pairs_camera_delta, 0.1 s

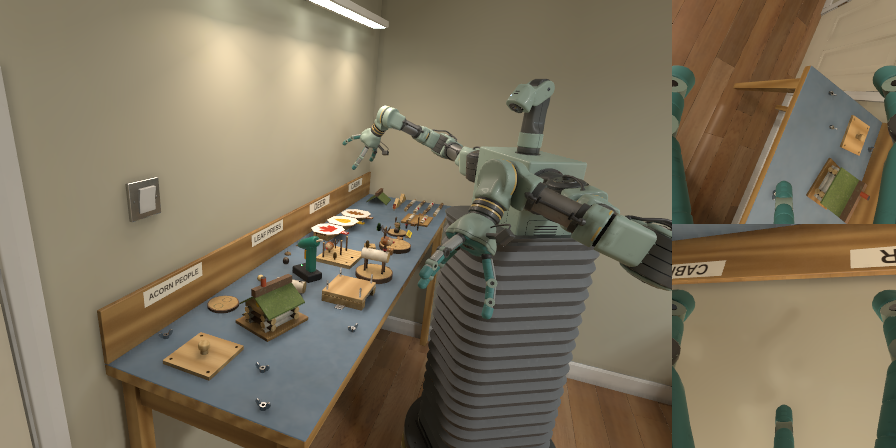R 94 -300 1872, -50 57 66, -82 -7 -56, 142, tips 0 -82 147, 71 41 147, -71 41 146. L 200 119 777, -50 85 -14, -57 -45 -69, 142, tips 0 82 147, 71 -41 147, -71 -41 147. Base. Camera 597, 5 -95 -31

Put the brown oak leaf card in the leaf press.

R: position x=+9 y=-1 z=+4 rotation rx=+1.9 ry=-0.7 rz=-4.5 thumb thumb_x=+0 thumb_y=+0 thumb_z=+0 index index_x=+0 index_y=+0 index_z=+0 middle middle_x=-1 middle_y=+0 middle_z=+0 | L: position x=+0 y=+0 z=+0 | base forward=+0 left=+0 turn_left=+0.0
